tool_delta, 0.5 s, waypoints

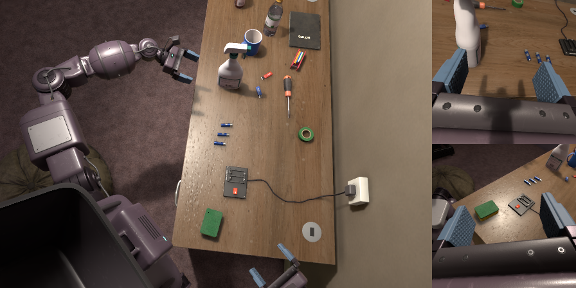R 188 859 -46, -58 24 78, 72 -31 63, 94. L -45 959 633, 92 32 -22, -23 -2 -97, 94. Camera 1146, 5 94 32, 100 -5 0

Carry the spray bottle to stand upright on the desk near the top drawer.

R499500500500500500500 L453428556512489497500
